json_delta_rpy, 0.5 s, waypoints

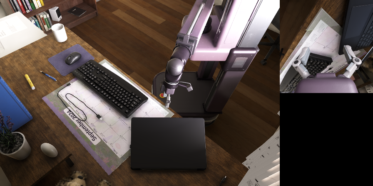R 275 507 90, 12 26 -96, -1 96 26, 70. Camera 407 1080 913, -1 -60 -80, -100 0 1

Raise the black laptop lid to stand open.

{"arm": {"position": {"x": 0.0, "y": 0.0, "z": -14.0}, "rotation": {"roll": 0.1, "pitch": -0.1, "yaw": 0.0}}}
